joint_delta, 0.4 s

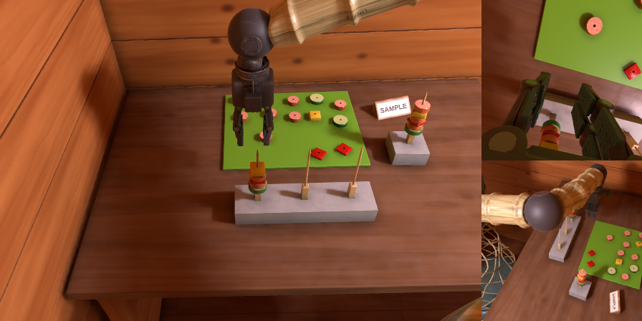R joints 113 29 61 103 107 69 -93, 729 -50 141, 0 1 -100, -37 -93 -1, 43. Torso joints 657. Base. Camera 128 192 725, 66 -23 -72, -36 -93 -4

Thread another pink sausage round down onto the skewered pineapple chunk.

R458474503359511515395500
